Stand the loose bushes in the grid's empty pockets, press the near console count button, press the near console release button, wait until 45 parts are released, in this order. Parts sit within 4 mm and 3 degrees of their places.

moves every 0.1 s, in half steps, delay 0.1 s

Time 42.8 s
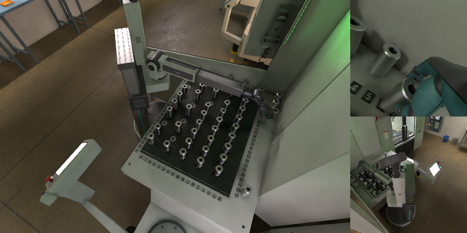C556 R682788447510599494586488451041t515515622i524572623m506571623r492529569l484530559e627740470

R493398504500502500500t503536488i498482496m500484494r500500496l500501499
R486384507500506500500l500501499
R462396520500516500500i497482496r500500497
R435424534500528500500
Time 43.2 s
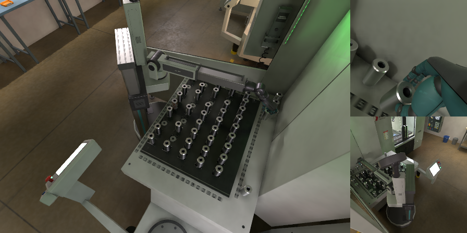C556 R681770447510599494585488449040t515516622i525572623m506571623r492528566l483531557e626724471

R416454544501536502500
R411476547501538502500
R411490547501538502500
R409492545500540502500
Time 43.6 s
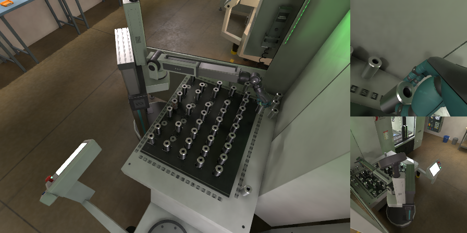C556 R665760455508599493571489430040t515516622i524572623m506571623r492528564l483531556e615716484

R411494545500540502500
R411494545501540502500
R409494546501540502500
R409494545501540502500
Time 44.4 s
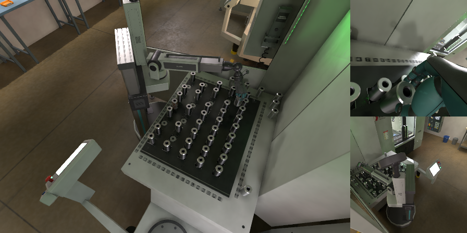C556 R626760473503600491521491403040t515516622i524572623m506571623r492528564l483531556e591716510

R411494545501538504500
R411494545501540502500
R409496545501540502500
R409498545503540503500
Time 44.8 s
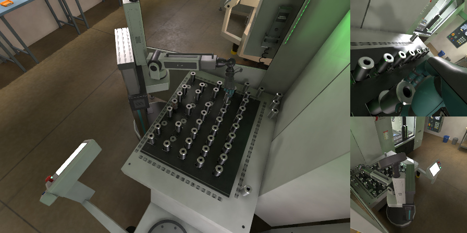C556 R607760482501600492492492401040t515516622i524572623m506571623r492528564l483531556e581716519

R411514545503540503500
R417534540503538503500
R439556531501528502500
R467572519501516502500
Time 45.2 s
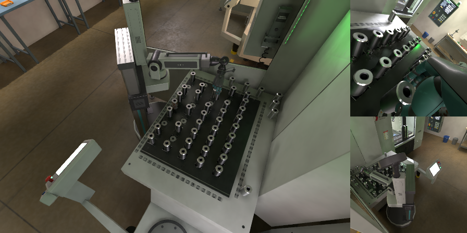C556 R588764491498600493465493407040t515516622i524572623m506571623r492528564l483531556e571719526

R488568507
R498552501
R500526500
hold
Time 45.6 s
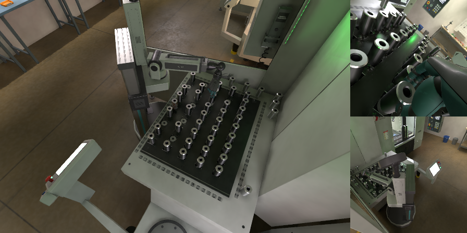C556 R584778493497600494458493409040t515516622i524572623m506571623r492528564l483531556e569731527

hold
R498496500
R496500499
R496500501
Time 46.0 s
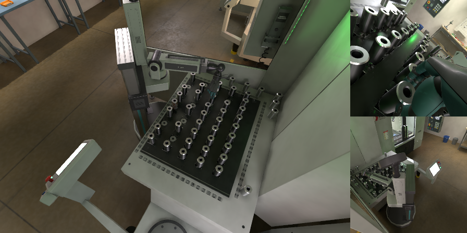C556 R583780493497600494458493409040t515516622i524572623m506571623r492528564l483531556e569732527

R498500501
R500502500
R502504500
R502504500
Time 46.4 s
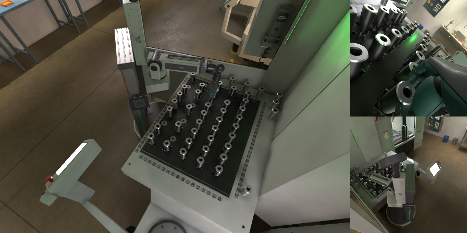C556 R583782493497600494458493409040t515516622i524572623m506571623r492528564l483531556e568733527

R500504502
R500502500
R500504500t503527492i498486497m500487495
R500504500t501510499i499495500m500496499r500500499
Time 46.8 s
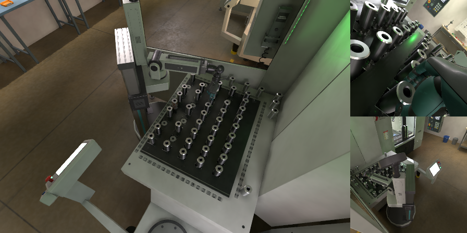C556 R583784493497600494458493409040t515516622i524572623m506571623r492528564l483531556e568735527

R500504500t500499500i500501500m500501500r500500499
Rr499500500
Rt500499500r499500500
Rt500499500i500501500m500500499r500500499
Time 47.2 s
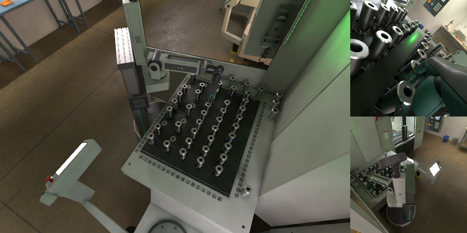C556 R582784493497600494458493409044t515514622i524574623m506573623r492528565l483531556e567735527

Rt500497500i500503500m500502500r501500500
Rt501495500i500507500m500507500r500500503l500499504
Ri500509500m500511500r500501506l500500505
Rt500496500i500509500m500511500l499500509
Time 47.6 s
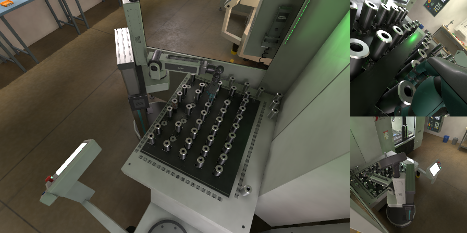C556 R582784493497600494458493409053t515510622i524579623m506578623r492528567l483531558e568735527

R502500500t500499500m500506500r499503506l500501506
R502494500r499502505l500500506
R502468500r499502504l500500505
R508440502500498500500r500501503l500500504
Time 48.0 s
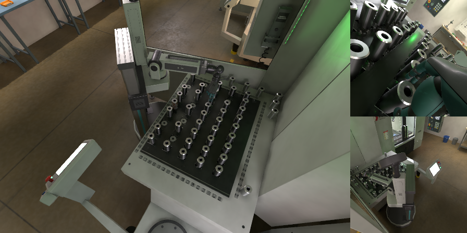C556 R582783493497600494458493409062t515508622i524586623m506586623r491531574l482531566e568735527

R532432505500486500500r500500502
R557438511500474500500t500499500i500502500m500502500l500501502
R573460513500466500500r500500501
R579480514502462499500
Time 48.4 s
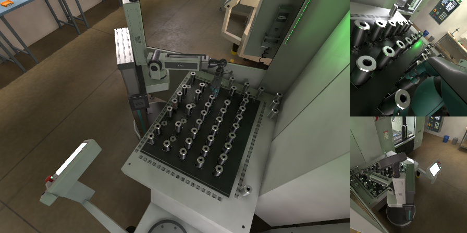C556 R590770495498600494470494405064t515508622i524587623m506587623r491531578l482531569e571725528

R581492515502460499500l500501502
R583498515500460498500l500501501
R583500515500462498500
R583500515502460499500
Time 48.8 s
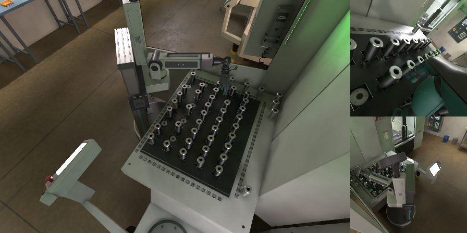C556 R607768498500600495498495400065t515507622i524588623m506588623r491532578l482532570e578722531

R581502515502460499500
R581502515500462498500
R581500515500462498500
R583500515502460500500
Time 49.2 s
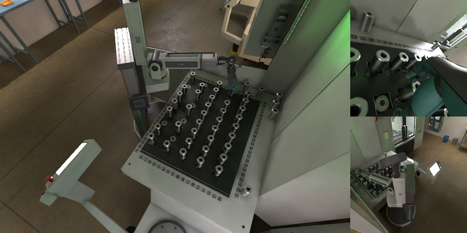C556 R624768502501600496526496403065t515507622i524588623m506588623r491532578l482532570e587722531

R581502515502460500500
R581502515502460499500
R581500515502462499500
R583500515502460499500
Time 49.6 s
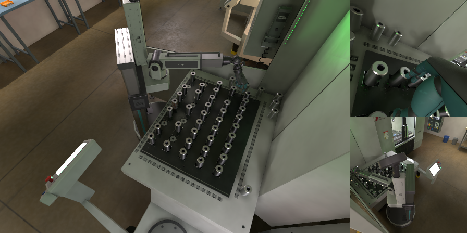C556 R641768505501600498552498415065t515507622i524588623m506588623r491532578l482532570e597721530

R581502515502460499500
R581502513500460498500
R581500513500462498500
R581500515502462500500
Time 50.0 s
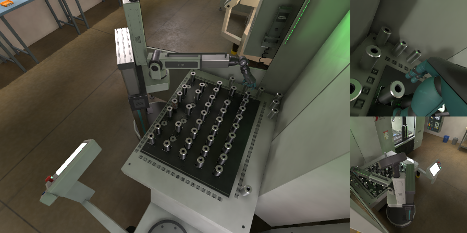C556 R658768509501600498574498433065t515507622i524588623m506588623r491532578l482532570e608721528

R583500515502460500500
R583502515502460499500
R581502515502462499500
R581502515502462500500
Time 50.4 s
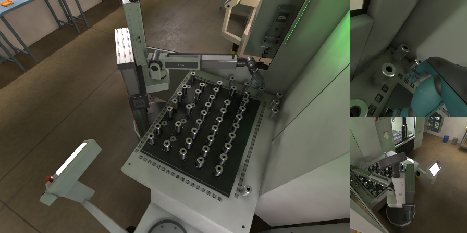C556 R675768512500600500590500457065t515507622i524588623m506588623r491532578l482532570e621720524

R575504513500464500500
R567510512500468498500
R552516508500476498500
R538520505502482500500
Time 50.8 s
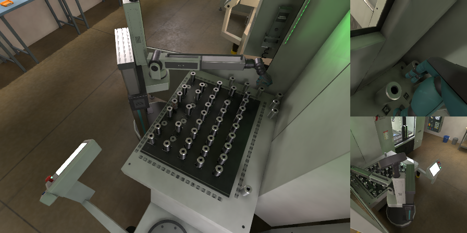C556 R690770515500600500598500480065t515507622i524588623m506588623r491532578l482532570e636721520

R520514503502490500500
hold
hold
R500500500
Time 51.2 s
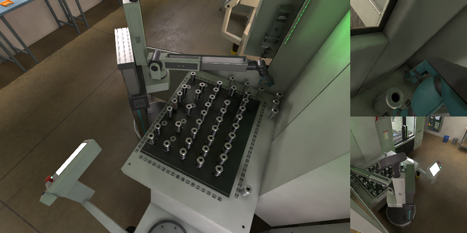C556 R693772516499600500599501486065t515507622i524588623m506588623r491532578l482532570e641723518

hold
hold
R500518500
R500536502t500502500i500501500m500498500
R500550502t500503500i500498500m500497500
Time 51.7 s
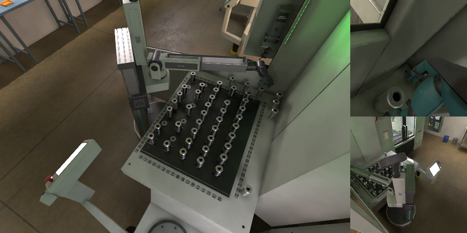C556 R693775516500600500599501486065t515507622i524588623m506588623r491532578l482532570e640724518

R500554502t500504500m500496500
R500550500i500496500
R500542500t500503500i500496500m500496500
R500530500i500496500
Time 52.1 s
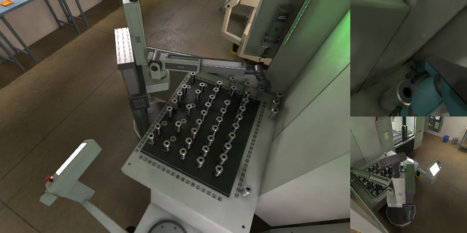C556 R693785516499600500599501486058t515511622i524585623m506584623r491532578l482532570e640734519

R500518500t500500499i500501500m500499500
R500508500t500506499i499497500m500496499r500499498l501500499
Rt500499500i500499500m501500500r500499500l501500501
Rt500499500i499500500m500499500
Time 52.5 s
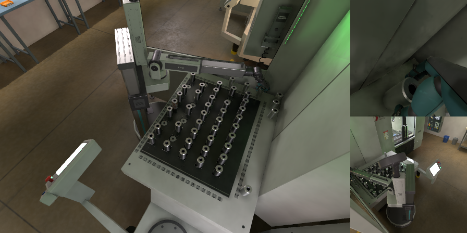C556 R693789516500600500599500486051t515515622i524582623m506580623r491531578l482532570e640738519

Rt500508499i500496500m500496499r500499498l501500499
Rt499500500i500499500m500501500r500500499l500500501
Rt500499500
Ri500502500
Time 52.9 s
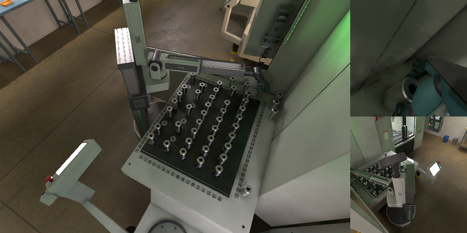C556 R693789516500600500599500486049t515516622i524580623m506579622r491531578l482532570e640738519

R500502498l500501501
hold
R500500500
hold
Rl501500500
Rt500503500i500499500m500497500
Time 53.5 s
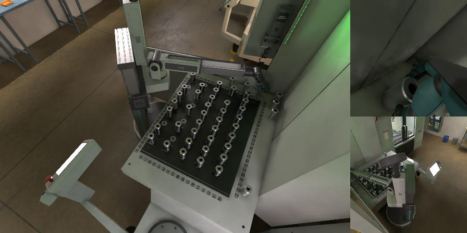C556 R693789516500600500599500486053t515514622i524582623m506581623r491531578l481532571e640738518

Rt500504500i500497500m500495500
Rm500495500
Ri500497500m500495500
Rt500497500i500497500m500495500
Ri500496500m500498500
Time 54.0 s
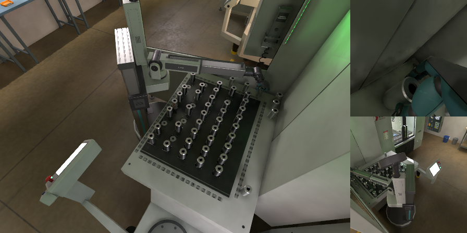C556 R693789516500600500599500486046t515516622i524578623m506576623r491531578l482532570e640738518

Ri500495500m500501500
Ri500493500m500501500
Rt500505499i500496499m500496499
Rt501518497i499490498m500489497r500499497l501500497
Rt502529492i498484497m499484495r500499496l502499496
Rt503531491i498482497m499483495r500499496
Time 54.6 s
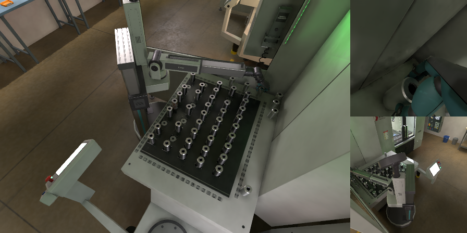C556 R693789516500600500599500486043t515516621i524574623m506574623r492531578l482532570e640738518

Rt503531490i498480496m499482494r500499496l502499496
Rr500499496l501499496
Rt503531490r500499496l501499496
Rt502528492i498482497m500484495r500499496l501499496
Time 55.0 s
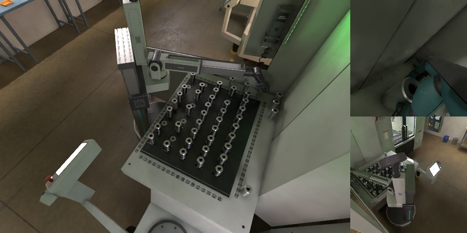C556 R693789516500600500599500486040t515518621i524574623m505573623r492530573l483531564e640738518

Rt502521495i498485498m501487497r500499496l501500496
R500492500t502523494i498485497m500487496r500499496
R500478500t502527492i498483496m500485495r500499496
R500456500t502530490i498481496m500483494r500500496l500501498
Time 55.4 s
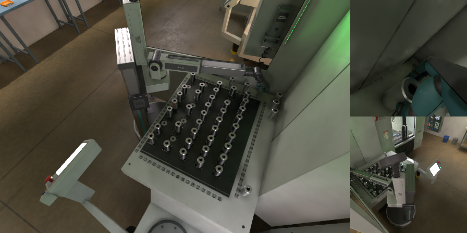C556 R693789516499600500599501486041t515517622i524574623m506573623r492528569l484530559e640737518

R500432500t503533489
R498406500r500500497
R498396500m499484494r500500497
R500398500
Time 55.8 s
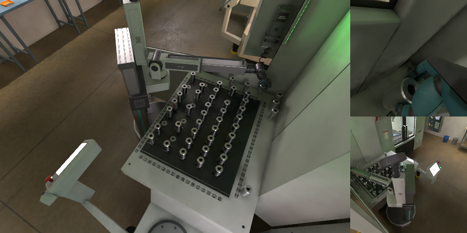C556 R693778516499600500599501486040t515517622i524573623m507572623r492528566l483531557e640728518

R500410502
R498436501
R498466500
hold
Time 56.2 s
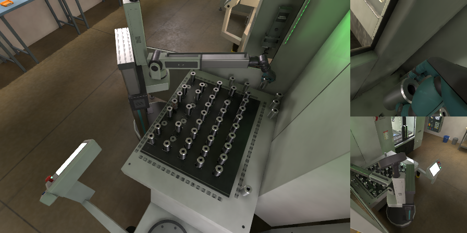C556 R693761516500600500599501486040t515517622i524573623m506572623r492528565l483531557e640713519

hold
hold
B499501497
B496504489
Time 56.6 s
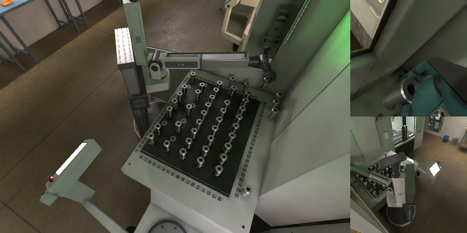C556 R693760516500600500599501486040t515517622i524573623m506572623r492528565l483531557e640712518

B492508477
B488512464
B485517453
B482521443
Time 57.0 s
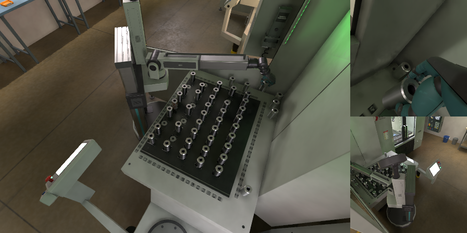C556 R687760503499600500598501480040t515517622i524573623m506572623r492528565l483531557e635712509

B479523434
B478525428
B476527424
B475529421
